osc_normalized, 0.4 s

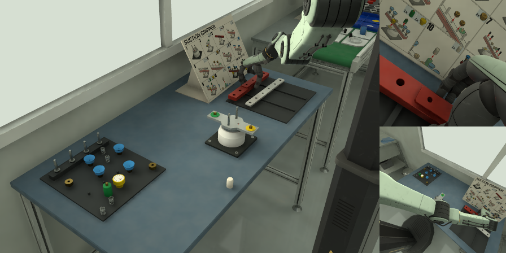R 613 -459 36, 0 0 -100, 99 10 0, 47, tips 20 23 149, 31 89 150, 8 89 150, -13 49 80. Base. Camera -324 885 916, 58 -58 -57, -71 -70 -1

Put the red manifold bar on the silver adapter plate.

[0.003, -0.002, -0.008, 0.000, 0.000, 0.000, 0.66, 0.013, 0.121, -0.029, -0.005, -0.050, -0.010, -0.006, -0.047, -0.017, 0.000, 0.000, -0.025, 0.000, 0.000, 0.000]
